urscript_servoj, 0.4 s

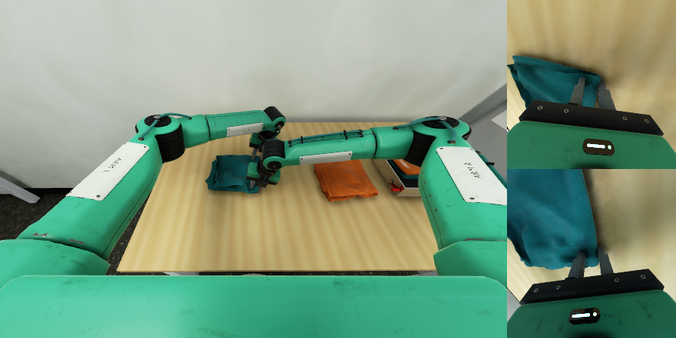R joints 85 27 -104 111 73 -62 92, 509 -11 19, 11 24 -96, -7 -97 -25, 25. L joints 82 1 -99 60 -99 93 58, 661 -15 18, -3 27 -96, -6 -96 -27, 26. Torso joints 592. Base. Head 0 50. Camera 133 -1 578, 64 0 -77, 0 -100 0
servoj([1.4812, 0.4766, -1.8217, 1.9326, 1.2794, -1.0747, 1.6110]) # right
rq_move(196) # right
servoj([1.4371, 0.0117, -1.7211, 1.0513, -1.7211, 1.6229, 1.0047]) # left
rq_move(195) # left
set_torso([0.592])
set_base([0.000, 0.000, 0.0000])
set_head([0.0016, 0.8737])

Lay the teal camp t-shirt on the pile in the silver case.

servoj([1.4790, 0.4681, -1.8216, 1.9264, 1.2793, -1.0770, 1.6137]) # right
rq_move(228) # right
servoj([1.4350, 0.0217, -1.7198, 1.0600, -1.7207, 1.6166, 1.0029]) # left
rq_move(219) # left
set_base([0.000, 0.000, -0.0001])
